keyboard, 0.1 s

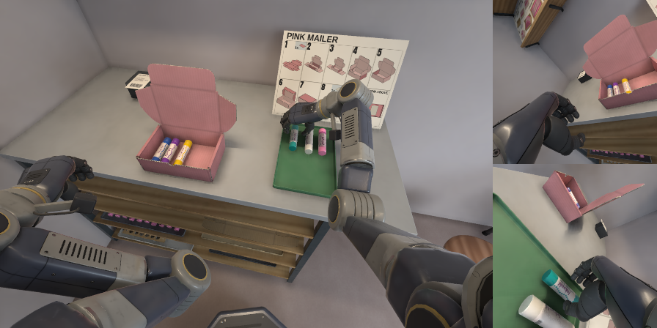R 173 518 583, 2 94 34, -97 -6 22, 42, tips 15 18 124, 21 75 126, 4 75 125, -13 75 122, -28 78 110. L -344 393 269, -10 93 36, 24 38 -89, 29, tips 15 -25 124, 21 -69 125, 4 -68 125, -12 -69 122, -27 -71 109. Base. Head -6 50. Camera 1415, 0 77 64, 100 0 0

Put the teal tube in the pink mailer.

R> a1 f8 x1 L> x1
